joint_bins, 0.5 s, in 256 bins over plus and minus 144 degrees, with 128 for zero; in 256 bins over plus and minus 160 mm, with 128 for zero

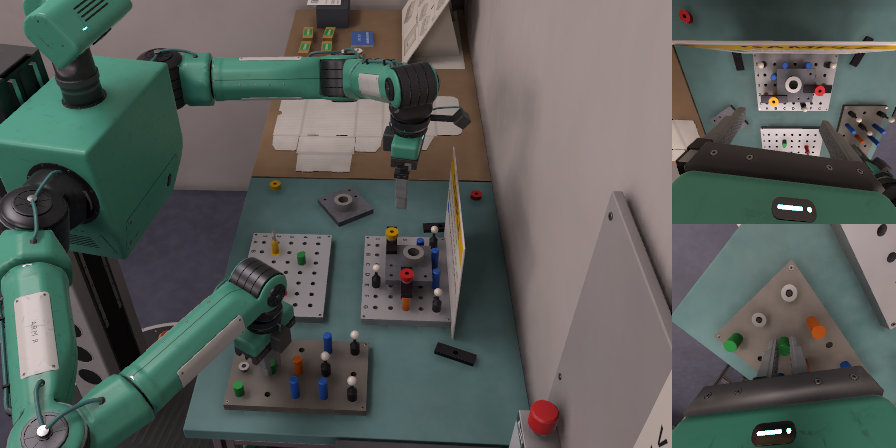R joints 73 58 -78 125 -99 93 85, 464 -252 896, 0 0 -100, 34 94 0, 17. L joints 88 16 -63 78 82 -116 59, 651 67 1098, 0 0 -100, 0 -100 0, 110. Torso joints 593. Camera 790 -939 1886, -20 72 -66, 97 24 -3

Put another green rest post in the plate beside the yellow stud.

130 127 130 128 131 130 127 1 128 128 128 128 128 128 128 255 128
